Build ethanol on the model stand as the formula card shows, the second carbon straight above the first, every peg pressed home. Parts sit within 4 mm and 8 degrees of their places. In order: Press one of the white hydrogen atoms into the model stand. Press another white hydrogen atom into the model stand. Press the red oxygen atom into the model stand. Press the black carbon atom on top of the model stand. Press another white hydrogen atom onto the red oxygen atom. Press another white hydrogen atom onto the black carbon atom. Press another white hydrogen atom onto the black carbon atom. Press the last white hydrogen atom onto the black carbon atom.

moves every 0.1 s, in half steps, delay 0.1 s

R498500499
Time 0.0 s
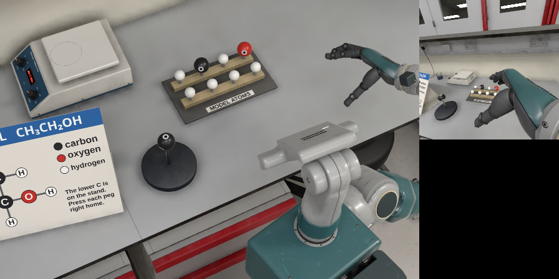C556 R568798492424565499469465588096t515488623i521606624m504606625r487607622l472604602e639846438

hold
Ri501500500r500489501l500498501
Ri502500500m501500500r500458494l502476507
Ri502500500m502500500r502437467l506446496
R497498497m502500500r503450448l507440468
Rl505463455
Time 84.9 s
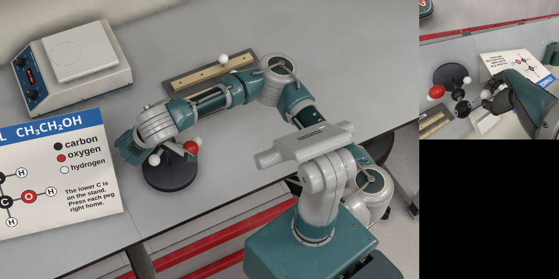C556 R453827468501563578438562451021t516530624i524567625m506564625r490543557l478542552e531796489

R506504507t501512497i499492498m500493498r500501498l500500499
R506504505t501519494i499489497m500490496
R507504508t502522493i498488497
R509504509t502523492m500489495
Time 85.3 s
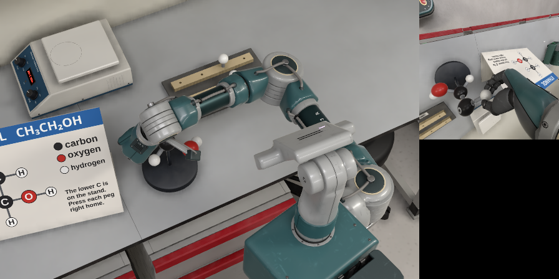C556 R455828470501563578438562451021t516529624i524566625m506564625r490543556l478542551e533797490

R506502505m500489496
R506504505i498488496
R512506512
R515508516
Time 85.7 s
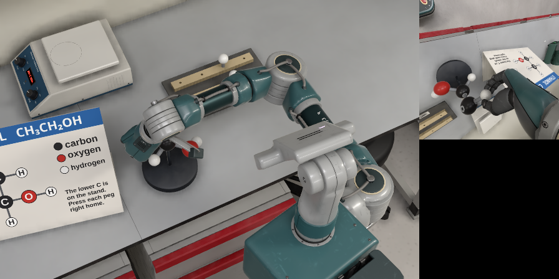C556 R456829472500563578438561451020t515530624i524566625m506564625r490543556l478542551e535798491

R513506515t502525491i498485495m499487494
Rt503527490i498483494m499484493
Rt503529489i498481494m500483493
R507504508t504529488m500483493
R502502501
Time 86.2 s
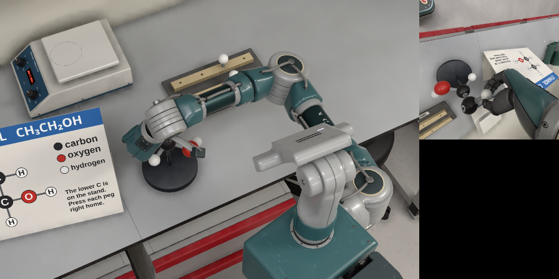C556 R456829472500563578438561450020t515531624i524566625m506565625r490543556l478542551e536798492

R498498495
R493496490
R494494489
hold
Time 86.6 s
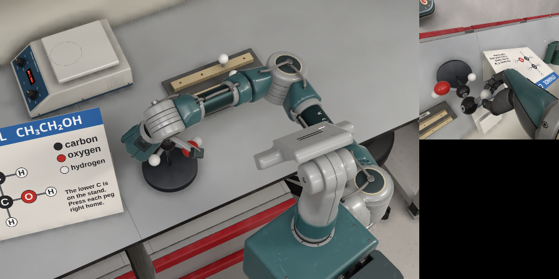C556 R456829472501563578438562451020t516530624i525566625m506563625r490543556l478542551e534798490

hold
Rt501523492i497487496m500489496
Rt500508498i499495499m500496499
Rt500499500i500501500m500501500
Rt500499500
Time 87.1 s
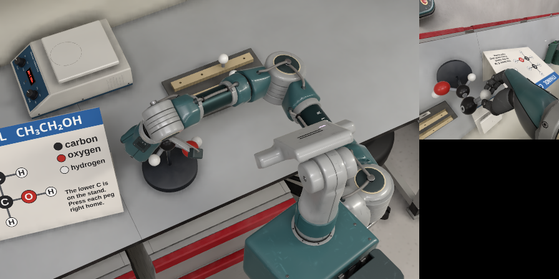C556 R455829471501563578438562451021t516529624i524566626m506564626r490543556l478542551e534798490

R497496492t500499500i500502500m500502500
Rt500499500i500503500m500503500
Rt500495499i500505500m500506500r500499501l500499501
Ri500503500r500499502l500500503
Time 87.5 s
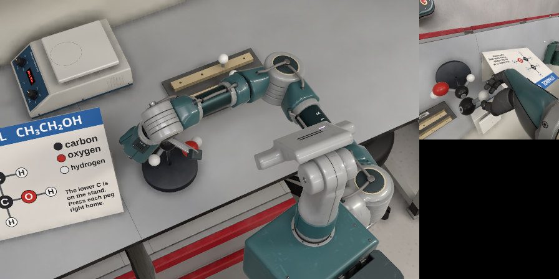C556 R455828470501563578438562451027t516526625i524569626m506566625r490543556l478542551e533797490

Rr500498506l500499504
Rt500499500i499500500r500499504l501497504
R498498495t500498501i499502500m501504500r500497504l501498505
R496488480t500496501i500504500m501505500r500498504
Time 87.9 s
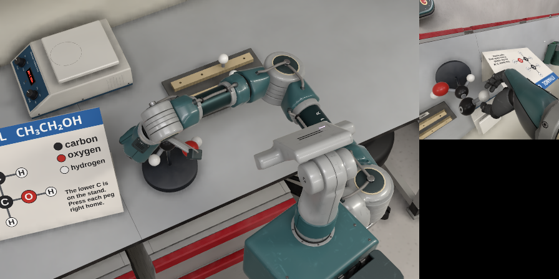C556 R455828470501563578438562451034t515522624i524571626m506570625r490541561l478539556e533797490

R491476465499500502500
R498456455490494508500i500502500m500502500l500500502e494480495
R510444463480492515500r500501501
R540440505470498524500r500501501
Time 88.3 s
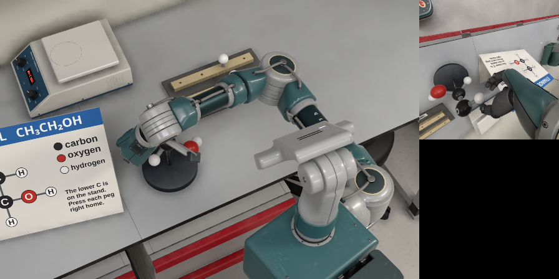C556 R454823464497566575438557447042t515518625i524575626m507575625r490539565l479539559e533795490

R563452550463506529500r500501501
R580476591465516530500
R582498609470522528500
R577516611478528525500
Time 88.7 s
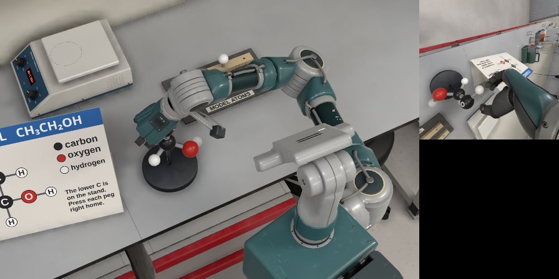C556 R466815475486580558426530440042t515518625i524575626m506575625r490540566l478539560e558803499

R573526610482530525500
R571534606485530524500e639542492
R571538606487532525500
R569544606489532526500
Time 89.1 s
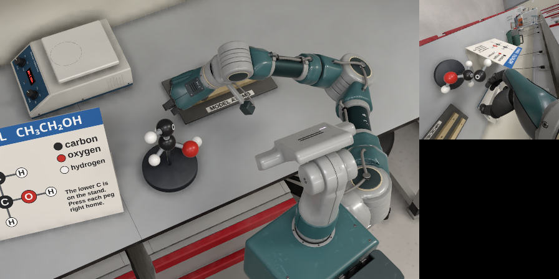C556 R480821497482585550412509454042t515518625i524575626m506575625r490540566l478539560e585812498

R567552605490534526500
R565556604490536526500
R562560600492536527500
R559564597493538530500
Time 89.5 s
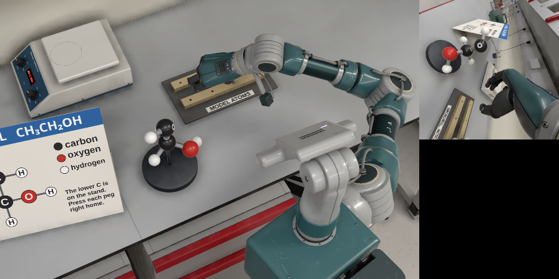C556 R494832519478585548403488477042t515518625i524575626m506575625r490540566l478539560e607817491

R556568595493540530500
R549566586495538526500
R541564574496534524500
R531554558499530522500
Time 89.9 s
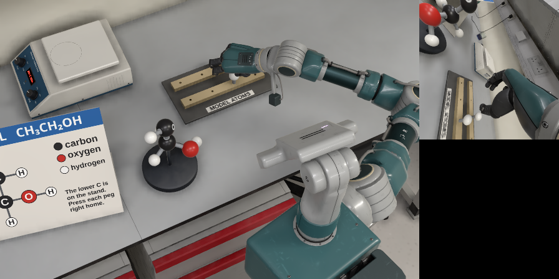C556 R505845538475583550405469503042t515518625i524575626m506575625r490540566l478539560e617820484

R524546544499526517500
R515534531500520511500
R510526522500514509500
R504514511500508504500
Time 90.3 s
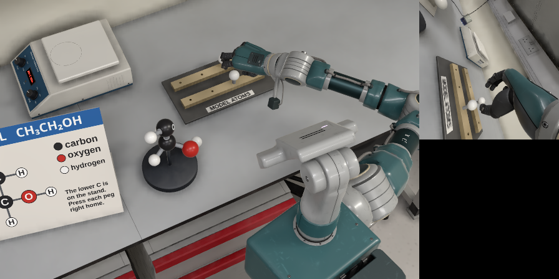C556 R509854547474581553411459519042t515518625i524575626m506575625r490540566l478539560e618824482

R504504502
hold
hold
hold
